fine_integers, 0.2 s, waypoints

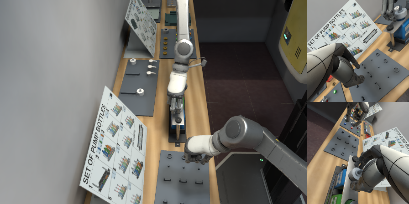R 506 27 1005, 1 -1 -100, 29 96 0, 46, tips 13 19 134, 26 81 135, 7 81 135, -11 44 70. L 451 291 1013, 0 0 -100, -97 26 0, 12, tips 15 -31 134, 16 -71 136, 7 -47 80, -11 -44 71. Base. Camera 550 768 1760, 6 -71 -70, -100 -4 -4
50642,2713,100457,4669,30986,-77,4591,1341,1917,13418,2593,8115,13511,694,8141,13502,-1076,4358,7015,45115,29137,101318,19099,-24934,-46,1201,1529,-3061,13401,1614,-7073,13551,708,-4692,8039,-1057,-4359,7113,0,0,0

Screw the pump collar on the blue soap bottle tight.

50721,2609,100455,-2564,31297,37,4534,1342,2027,13418,2594,8087,13510,695,8146,13498,-1078,4358,7131,45095,29116,101349,19101,-24937,-48,1214,1507,-2935,13397,1644,-6979,13545,701,-4703,8060,-1056,-4388,7131,-8,-14,-9
